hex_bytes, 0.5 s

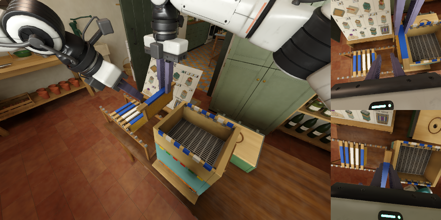R -2 233 362, 0 100 2, 77 1 -64, 19. L -109 240 333, 37 82 44, 77 0 -64, 31. Base. Camera 649, 0 69 72, 100 0 0

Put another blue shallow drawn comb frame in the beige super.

8A1D3D78D8047E97FEFFF5FC41AAE7800800800C7F800800800
